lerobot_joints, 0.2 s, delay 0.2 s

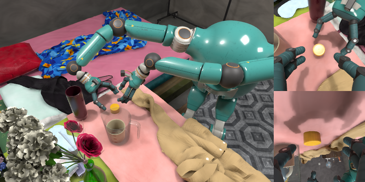R joints 101 99 -104 66 -18 89 -28, 445 -467 58, -7 75 -66, -100 -3 8, 100, tips 0 -59 145, 12 58 147, -12 58 146. L joints 138 -5 -81 56 -99 54 -48, 443 -393 132, 31 -52 -80, -84 -54 3, 60, tips 0 40 145, 12 -38 146, -12 -38 146. Torso joints 337. Camera 1004 -11 835, -62 -33 -71, -46 89 -1
{"right_j1.pos": 101.4, "right_j2.pos": 99.3, "right_j3.pos": -103.9, "right_j4.pos": 66.4, "right_j5.pos": -18.2, "right_j6.pos": 88.5, "right_j7.pos": -28.4, "right_grip.pos": 79, "right_thumb_x.pos": 0.0, "right_thumb_y.pos": -59.0, "right_thumb_z.pos": 145.3, "right_index_x.pos": 11.5, "right_index_y.pos": 58.3, "right_index_z.pos": 146.7, "right_middle_x.pos": -11.5, "right_middle_y.pos": 58.1, "right_middle_z.pos": 146.4, "left_j1.pos": 137.5, "left_j2.pos": -5.2, "left_j3.pos": -81.4, "left_j4.pos": 56.4, "left_j5.pos": -98.6, "left_j6.pos": 54.4, "left_j7.pos": -48.5, "left_grip.pos": 48, "left_thumb_x.pos": 0.0, "left_thumb_y.pos": 39.6, "left_thumb_z.pos": 145.3, "left_index_x.pos": 11.5, "left_index_y.pos": -37.9, "left_index_z.pos": 146.4, "left_middle_x.pos": -11.5, "left_middle_y.pos": -37.9, "left_middle_z.pos": 146.4, "t1.pos": 337.1}

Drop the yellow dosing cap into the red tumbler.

{"right_j1.pos": 101.1, "right_j2.pos": 99.1, "right_j3.pos": -103.9, "right_j4.pos": 66.7, "right_j5.pos": -18.1, "right_j6.pos": 87.8, "right_j7.pos": -28.5, "right_grip.pos": 79, "right_thumb_x.pos": 0.0, "right_thumb_y.pos": -58.7, "right_thumb_z.pos": 145.2, "right_index_x.pos": 11.5, "right_index_y.pos": 57.6, "right_index_z.pos": 146.2, "right_middle_x.pos": -11.5, "right_middle_y.pos": 57.7, "right_middle_z.pos": 146.2, "left_j1.pos": 133.1, "left_j2.pos": -16.2, "left_j3.pos": -84.0, "left_j4.pos": 37.0, "left_j5.pos": -95.7, "left_j6.pos": 48.3, "left_j7.pos": -60.0, "left_grip.pos": 48, "left_thumb_x.pos": 0.0, "left_thumb_y.pos": 40.1, "left_thumb_z.pos": 145.4, "left_index_x.pos": 11.5, "left_index_y.pos": -38.2, "left_index_z.pos": 146.4, "left_middle_x.pos": -11.5, "left_middle_y.pos": -38.2, "left_middle_z.pos": 146.4, "t1.pos": 337.5}
